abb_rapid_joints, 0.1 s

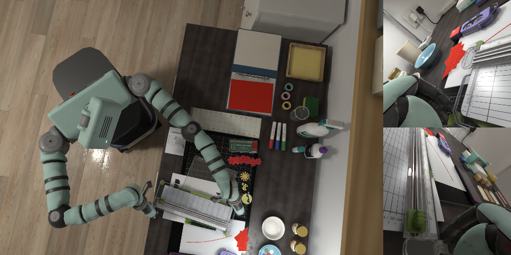R joints 121 53 -77 103 -149 99 -127, 659 -55 29, 4 1 -100, 100 -6 4, 12, tips 8 25 104, 19 49 106, 1 50 106. L joints 116 41 -69 25 95 -63 28, 878 259 22, 9 0 -100, -100 0 -9, 14, tips 14 -25 104, 19 -52 105, 4 -50 105. Torso joints 25. Camera 594 212 1238, -12 8 -99, 58 82 0
T_ROB_R: MoveAbsJ [121.2,52.8,-77.2,102.9,-149.4,99.5,-127.3], vmax, fine, tool0;
T_ROB_R: g_MoveTo 12.5;
T_ROB_R: Set_thumb [8.0,24.7,104.4];
T_ROB_R: Set_index [18.7,49.4,106.3];
T_ROB_R: Set_middle [0.8,50.1,105.9];
T_ROB_L: MoveAbsJ [116.1,41.4,-68.6,24.8,95.2,-63.0,27.6], vmax, fine, tool0;
T_ROB_L: g_MoveTo 14.0;
T_ROB_L: Set_thumb [13.9,-24.7,104.2];
T_ROB_L: Set_index [19.1,-52.1,105.1];
T_ROB_L: Set_middle [4.1,-50.4,104.8];
Set_torso [25.3];

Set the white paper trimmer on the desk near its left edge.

T_ROB_R: MoveAbsJ [121.0,53.2,-76.9,103.3,-149.3,99.1,-127.4], vmax, fine, tool0;
T_ROB_R: g_MoveTo 0.1;
T_ROB_R: Set_thumb [12.5,63.7,83.6];
T_ROB_R: Set_index [15.5,19.3,88.7];
T_ROB_R: Set_middle [4.5,31.8,95.7];
T_ROB_L: MoveAbsJ [115.8,43.7,-69.6,29.7,93.7,-62.8,31.0], vmax, fine, tool0;
T_ROB_L: g_MoveTo 0.1;
T_ROB_L: Set_thumb [17.8,-60.3,84.7];
T_ROB_L: Set_index [16.0,-26.3,92.0];
T_ROB_L: Set_middle [3.6,-38.7,98.4];
